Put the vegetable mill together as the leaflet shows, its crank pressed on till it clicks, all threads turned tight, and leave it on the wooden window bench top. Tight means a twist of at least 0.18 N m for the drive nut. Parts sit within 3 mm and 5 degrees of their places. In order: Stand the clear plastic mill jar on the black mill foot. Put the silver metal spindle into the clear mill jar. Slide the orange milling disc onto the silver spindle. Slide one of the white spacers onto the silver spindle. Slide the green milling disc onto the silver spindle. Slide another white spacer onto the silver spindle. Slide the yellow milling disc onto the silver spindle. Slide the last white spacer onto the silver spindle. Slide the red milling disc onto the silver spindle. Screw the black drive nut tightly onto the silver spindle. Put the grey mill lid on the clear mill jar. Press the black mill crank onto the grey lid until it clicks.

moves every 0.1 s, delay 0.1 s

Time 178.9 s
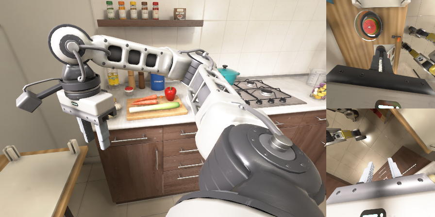C529 R460563322500600500412500547041e521528354 L374565251500600500600500490009e397520183 E438529

B504500492
B504500493
B503500493
B503500494
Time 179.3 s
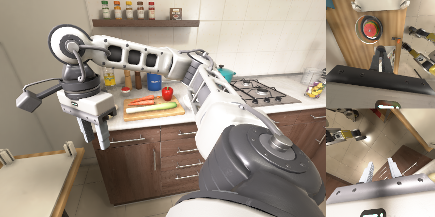C529 R460563322500600500412500547041e521528354 L374565251500600500600500490009e397520183 E438529

B503500494
B502500495
B502500495
B502500496
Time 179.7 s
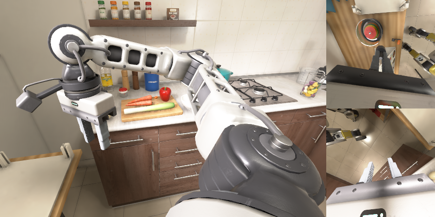C529 R460563322500600500412500547041e521528354 L374565251500600500600500490009e397520183 E438529

B502500497
B501500497
B501500498
B501500498
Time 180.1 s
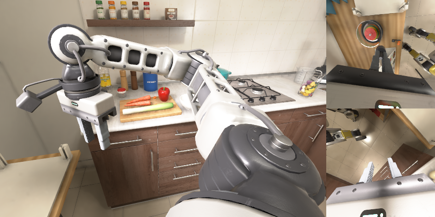C529 R460563322500600500412500547041e521528354 L374565251500600500600500490009e397520184 E438529

hold
hold
B501500498
B503500493
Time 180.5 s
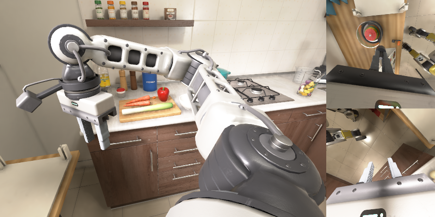C529 R460563322500600500412500547041e521528354 L374565251500600500600500490009e397520183 E438529

B505500489
B507499487
B508499486
B507500485
